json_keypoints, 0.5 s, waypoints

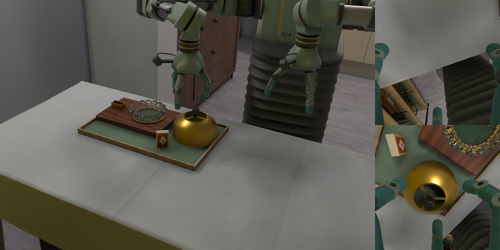R 496 -282 886, 0 -1 -100, -99 11 0, 86, tips 0 -57 147, 42 24 147, -42 24 147. L 451 34 931, 0 0 -100, 0 -100 0, 142, tips 0 82 147, 71 -41 147, -71 -41 147. Base. Camera 1531 49 1408, -83 -26 -49, -32 95 4
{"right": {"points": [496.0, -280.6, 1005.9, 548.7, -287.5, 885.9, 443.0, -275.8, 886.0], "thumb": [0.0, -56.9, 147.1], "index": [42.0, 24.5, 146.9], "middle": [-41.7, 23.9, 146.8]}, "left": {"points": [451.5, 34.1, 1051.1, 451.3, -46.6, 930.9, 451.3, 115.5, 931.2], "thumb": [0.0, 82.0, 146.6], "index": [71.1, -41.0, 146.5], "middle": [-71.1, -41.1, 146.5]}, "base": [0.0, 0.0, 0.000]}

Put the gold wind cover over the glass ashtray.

{"right": {"points": [499.5, -248.3, 1006.3, 539.7, -252.0, 886.0, 457.3, -245.0, 886.7], "thumb": [0.0, -42.4, 146.6], "index": [30.3, 17.7, 146.0], "middle": [-31.0, 18.2, 145.9]}, "left": {"points": [451.2, 34.0, 1051.3, 450.9, -46.8, 931.1, 450.9, 115.3, 931.5]}}
